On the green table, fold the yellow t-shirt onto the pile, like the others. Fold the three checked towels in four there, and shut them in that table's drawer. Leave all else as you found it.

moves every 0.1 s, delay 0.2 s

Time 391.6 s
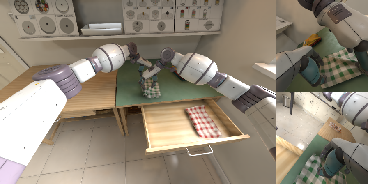C546 R519618378501600500401501489038t521529653i530588655m506588655e625578308 L515619412502600501402502479039t522472653i530413654m506413655e424559319 E491546

hold
hold
hold
R497501499500500498500 L497500500501500498500
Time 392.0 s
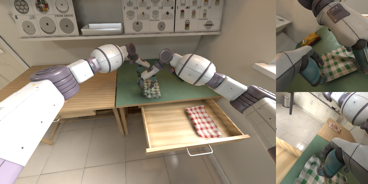C546 R517619378501600500401501489038t521529653i530588655m506588655e624579309 L512620411500600500402500479039t522472653i530413654m506413655e422560318 E491546

R493502498500500496500 L494502500501500496500
R491504498501500494500 L491505499501500494500
R491506498501500493500 L492507499501500493500
R493508498501500494500 L494509499501500494500
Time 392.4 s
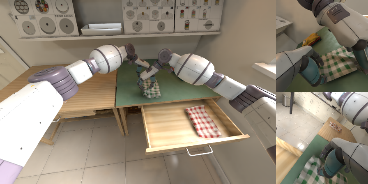C546 R516619377503600500401503489038t521529653i530588655m506588655e622579310 L511620411503600501402503479039t522472653i530413654m506412655e420561317 E491546

R495510498501500495500 L495511499501500494500
R497512499501500496500 L497513500501499495500
R498513500500500496500 L499514500501500496500
R499514499500500497500 L500513500e500507498
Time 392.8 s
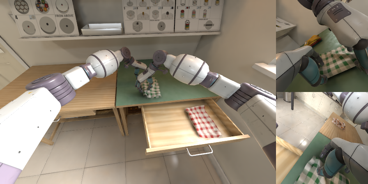C546 R514623376512599501401512490038t521529653i530588655m506588655e619578312 L509624411512599503403513479039t522472653i530413654m506412655e415568314 E491546

R500513500 L499512500501500498500
R500507500500500499500 L500507500
R500502500
hold
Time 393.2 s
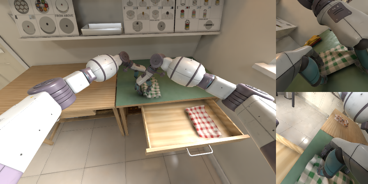C546 R513628376516599502402517490038t521529653i530588655m506588655e617580313 L509629411517599504404517479039t522472653i530413654m506412655e415572313 E491546

hold
hold
R500501500 L500501500
R500502500 L500502500
R501502500 L500503500
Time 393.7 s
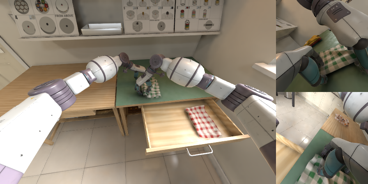C546 R513629376517599501402517490038t521529653i530588655m506588655e616580313 L509630411517598504404518479039t522472653i530413654m506413655e415572313 E491546

R501502500t500501500i500498500 L501503500t500499500i500501500m500502500
R501502500m500498500 L501502500t500497500m500501500
R502502500t500503500i500497500 L501503500t500493499i500504499m500502499
R503502501m500499500 Lt501487498i500507499m500504499
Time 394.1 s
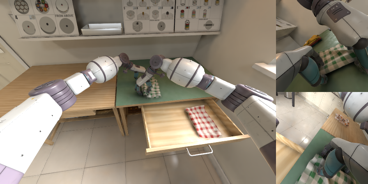C546 R513630376517599501402517490038t521529653i530587655m506588655e617580313 L509631411517598504404517479038t522472653i530413654m506413655e415573313 E491546

R503503501t501507499i500495499m500498499 Li500507499
Rt501512498i499491498m500496499 L502501501t501487497i500508498m500505499
R503502501t502517496i499487497m500494498 L501500501t501490497i500507498m500505499
L501501501t500492498i500506499
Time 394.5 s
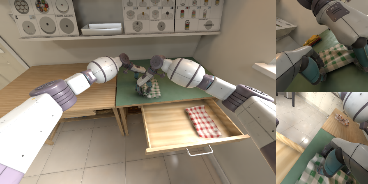C546 R514630376517599501402517490031t521534653i530585655m506585654e617581312 L509632411517598504404517479021t522460652i530420653m506417653e415573313 E491546

R502500500t501510497i500493498m500495499 L501502500m500503500
R502501500i500496499 L501502500t500497500i500503500m500503500
R502501500m500497500 L501503500t500496500i500503500m500503500
R502501500t500503500i500497500m500498500 L501503500i500504499m500503499
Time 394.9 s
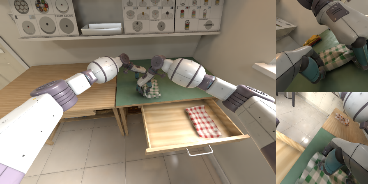C546 R515630376517599501402517490008t523548650i529573652m506580653e618581312 L510632411517598504404517479008t523453649i530426652m506421653e416573313 E491546

R502502500t500504499i500496499m500497500 L501503500t500495499m500504500
R503503500 Lt500494498i500504499
R503503501t500505499i500495499m500497500 Lm500503500
R503502501i500494499 Li499505499m500503499
